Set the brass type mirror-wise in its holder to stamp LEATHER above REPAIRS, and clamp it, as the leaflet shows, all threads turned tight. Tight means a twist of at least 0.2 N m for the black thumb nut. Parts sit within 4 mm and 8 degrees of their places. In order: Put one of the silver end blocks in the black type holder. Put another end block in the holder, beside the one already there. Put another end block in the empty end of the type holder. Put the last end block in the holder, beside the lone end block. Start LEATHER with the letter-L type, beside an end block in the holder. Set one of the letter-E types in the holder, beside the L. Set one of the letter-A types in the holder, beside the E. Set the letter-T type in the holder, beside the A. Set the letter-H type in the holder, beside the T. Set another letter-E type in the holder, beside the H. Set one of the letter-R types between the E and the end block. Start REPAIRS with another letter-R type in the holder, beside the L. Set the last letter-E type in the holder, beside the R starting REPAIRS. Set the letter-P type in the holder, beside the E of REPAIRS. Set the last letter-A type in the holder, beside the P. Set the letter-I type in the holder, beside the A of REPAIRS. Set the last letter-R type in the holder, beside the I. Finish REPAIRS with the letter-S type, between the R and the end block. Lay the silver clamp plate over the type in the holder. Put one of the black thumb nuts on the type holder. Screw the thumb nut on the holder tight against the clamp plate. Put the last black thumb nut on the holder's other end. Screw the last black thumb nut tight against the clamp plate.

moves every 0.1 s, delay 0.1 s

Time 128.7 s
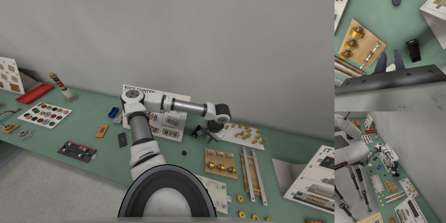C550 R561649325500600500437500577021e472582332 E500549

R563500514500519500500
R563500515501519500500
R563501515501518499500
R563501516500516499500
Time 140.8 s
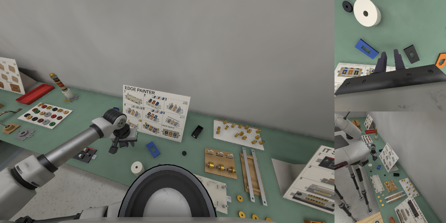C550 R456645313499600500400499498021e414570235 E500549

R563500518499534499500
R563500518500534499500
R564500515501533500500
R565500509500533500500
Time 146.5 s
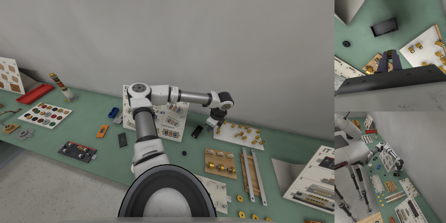C550 R561646339501600501567499574012e471576332 E500549

R436500477500495501500
R436500479500495501500
R436500482499495500500
R435501486499495500500
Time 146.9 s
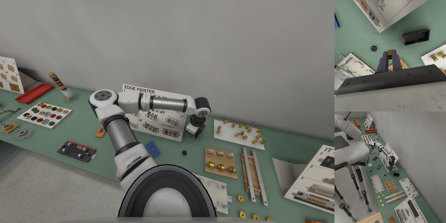C550 R533644328500600501561499579012e445573316 E500549

R434500490500495501500
R433500494500495501500
R433500497499495500500
R433500495499495500500
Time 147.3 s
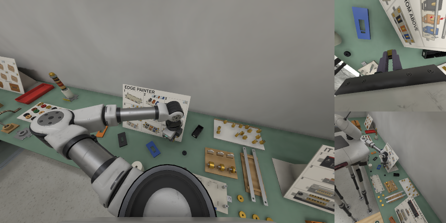C550 R505645323500600500555500583012e423570288 E500549

R434500490500495501500
R436500484500495501500
R437500481500495501500e492497427
R436500485500495501500
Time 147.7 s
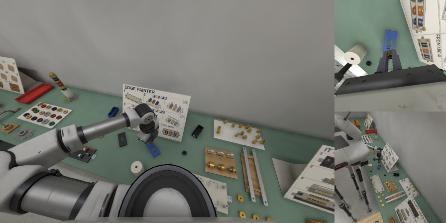C550 R476645318501600500549500587012e414567255 E500549

R435501490500495501500
R434501495500495501500
R433500498500495501500
R433500501500495500500
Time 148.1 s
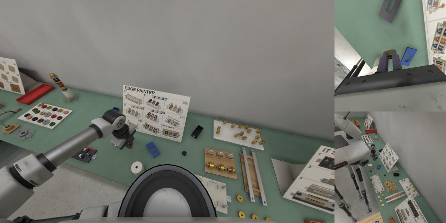C550 R448646312500600500542500591012e415567231 E500549

R433500503500495500500
R434500505500495501500e500507497
R434500506500496501500
R434500507500496501500
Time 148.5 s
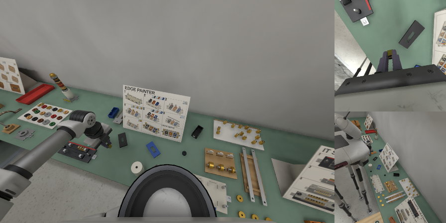C550 R418646313501600500535500594012e416569225 E500549

R434501508500496501500
R435502508500496501500
R435503508500497501500
R436507508500497501500
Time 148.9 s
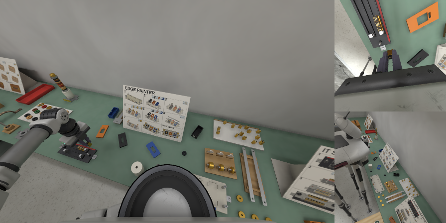C550 R389647315501600500530500595012e414572230 E500549

R442512508500497501500
R463520506
R485525503500499501500
R497518502
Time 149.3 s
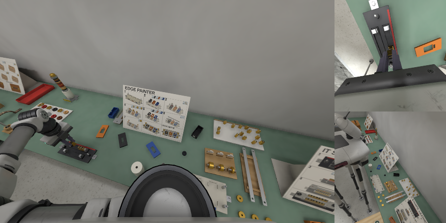C550 R366652317501600500526500596012e413578242 E500549

hold
hold
hold
hold
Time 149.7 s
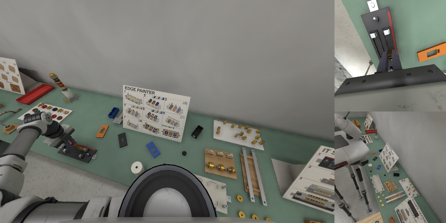C550 R365657317500600500526500597012e413580243 E500549

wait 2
R499507501
R499513501
R500514501
R500512500
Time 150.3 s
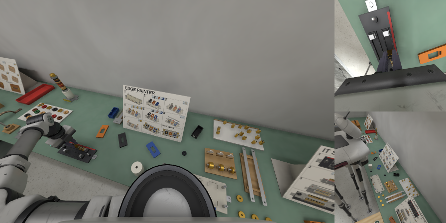C550 R365660318500600500526500597012e413582244 E500549

R500509500
R500506500
R500505500
R500504500
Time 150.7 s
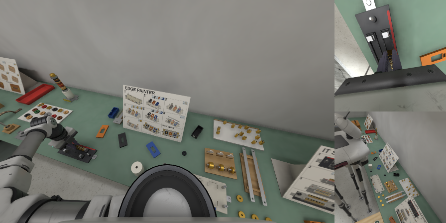C550 R365664318500600500526500597012e413584245 E500549

R502503500
R503501500
R502501499
R501502500
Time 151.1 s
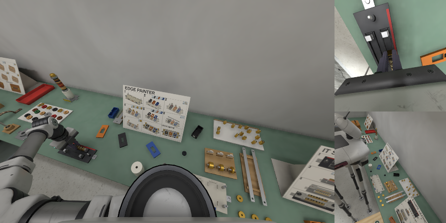C550 R365665318500600500526500597012e413585245 E500549

hold
hold
R500502500500500500510
R500502500500500500509
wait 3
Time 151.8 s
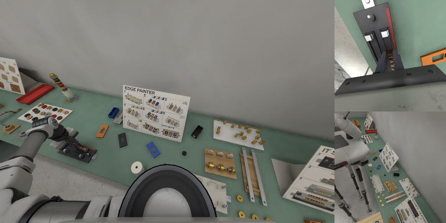C550 R365665317500600500526500597021e413585244 E500549

hold
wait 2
R500482500
R504463499500501500500
R520457497500503500500
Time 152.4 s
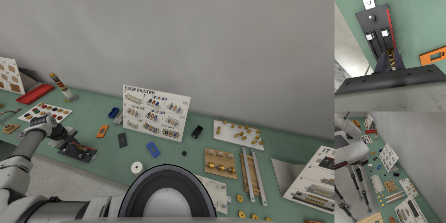C550 R366660318500600500526500597021e413583244 E500549

R539464495500504500500
R553475494500505500500
R561486493500505499500
R565493493500506499500
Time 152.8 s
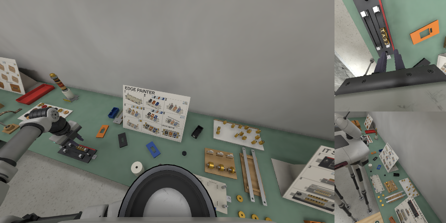C550 R384646316499600500532500595021e414572234 E500549

R566496493500506499500
R566499493500506499500
R566500493500507499500
R566500494500508499500
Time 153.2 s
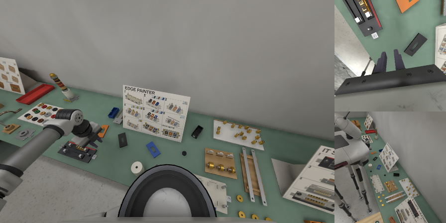C550 R412645313499600500541500591021e416567226 E500549

R567500495500508499500e500499504
R567501497500507499500e498501512
R566501499500508499500e496501520
R566500502500508499500e495500530
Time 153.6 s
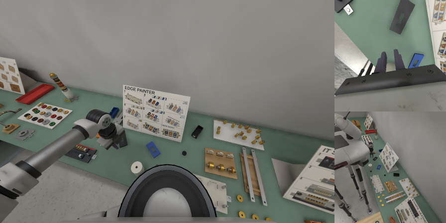C550 R441645312499600500551500586021e416566227 E500549

R566500506500508499500e495502543
R565501512500509499500e496504555
R564501517500509499500e499506565
R563500519500508499500e506508572
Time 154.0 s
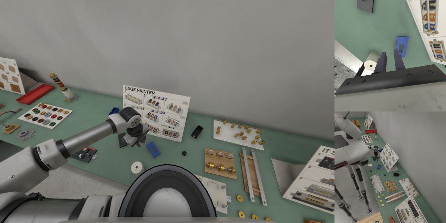C550 R469645316500600500562500579021e414566245 E500549

R563499518500508499500
R564500512500509499500
R565500507500509500500
R565500507500508500500
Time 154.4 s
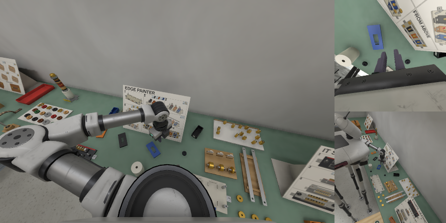C550 R497645323500600500571500570021e418569277 E500549

R564500510500508499500
R563500515500508499500
R562500520500508499500e552509556
R561500524500508499500e552509548
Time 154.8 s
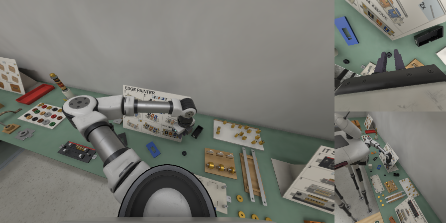C550 R525645329500600500579500561021e436570307 E500549

R560500526500508500500e554508542
R559500528500507500500
R558500530501507499500
R557500532501507499500
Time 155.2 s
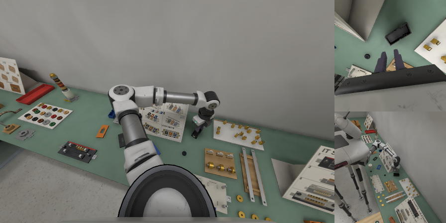C550 R551645341499600499586501552021e461574327 E500549

R557500532501506499500
R557502532501506500500
R556503532501506500500
R555506532500505499500
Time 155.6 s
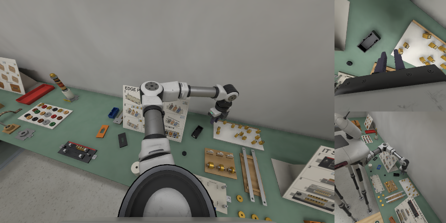C550 R577646355499600499590501543021e486576336 E500549

R550511530501504499500
R532519520501503499500
R513524509501502499500
R501517504
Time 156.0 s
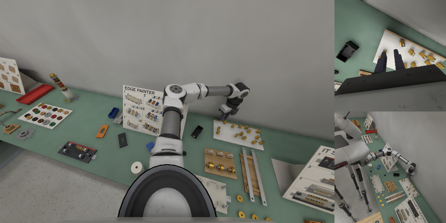C550 R594652365500600499592501538021e509580337 E500549

R499506502501501500500
hold
hold
hold
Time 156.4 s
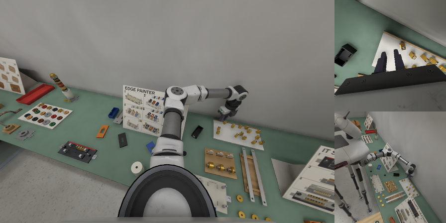C550 R594655365500600500593500537021e510583337 E500549

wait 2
R510501502500499500500
R520504503501499500500
R524509503
R522512503501499501500
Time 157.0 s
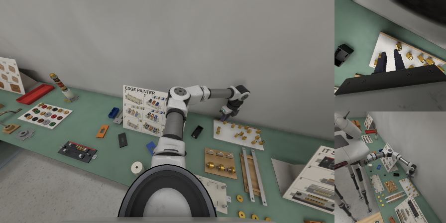C550 R599656366500600501593500538021e515583337 E500549

R513512502
R504511501
R500511500
R500511499
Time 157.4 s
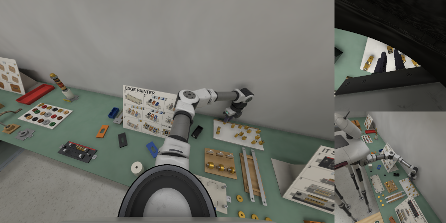C550 R605661367499600501592501539021e522586335 E500549

R500508500
R500504500
R500502500
hold
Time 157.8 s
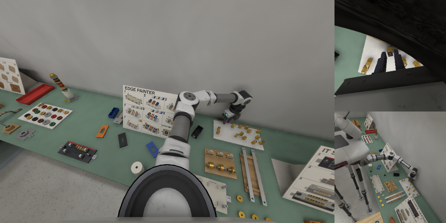C550 R605664367499600501592500539021e523588335 E500549

hold
R500499500500500500479
hold
hold
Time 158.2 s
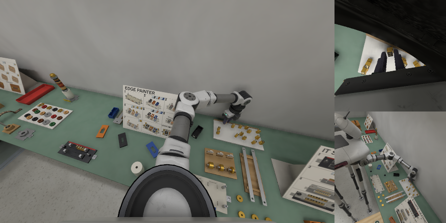C550 R605664367499600501592500539021e523588335 E500549

hold
hold
hold
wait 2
R499482500
